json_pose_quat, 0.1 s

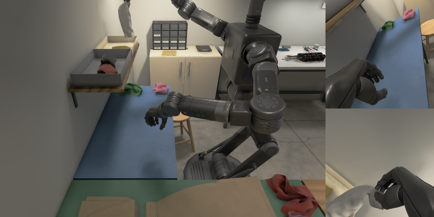R 634 -326 1423, 37 -15 -92, 93 6 36, 1, tips 15 41 122, 21 57 125, 4 58 125, -12 53 122, -28 55 110. L 444 293 963, 5 -9 -99, -58 81 -10, 23, tips 15 -28 124, 21 -66 126, 4 -66 125, -13 -66 122, -27 -69 109. Base. Camera 430 1033 1538, -1 -84 -55, -100 1 0
{"right": {"position": [0.634, -0.326, 1.423], "rotation": [0.189, 0.680, 0.705, 0.076], "gripper": 0.001, "thumb": [0.015, 0.041, 0.122], "index": [0.021, 0.057, 0.125], "middle": [0.004, 0.058, 0.125], "ring": [-0.012, 0.053, 0.122], "little": [-0.028, 0.055, 0.110]}, "left": {"position": [0.444, 0.293, 0.963], "rotation": [0.013, -0.305, 0.951, -0.049], "gripper": 0.023, "thumb": [0.015, -0.028, 0.124], "index": [0.021, -0.066, 0.126], "middle": [0.004, -0.066, 0.125], "ring": [-0.013, -0.066, 0.122], "little": [-0.027, -0.069, 0.109]}, "base": [0.000, 0.000, 0.000]}

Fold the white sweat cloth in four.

{"right": {"position": [0.655, -0.340, 1.419], "rotation": [0.198, 0.684, 0.699, 0.071], "gripper": 0.000, "thumb": [0.017, 0.049, 0.119], "index": [0.020, 0.051, 0.123], "middle": [0.004, 0.055, 0.124]}, "left": {"position": [0.444, 0.293, 0.962], "little": [-0.027, -0.068, 0.109]}}
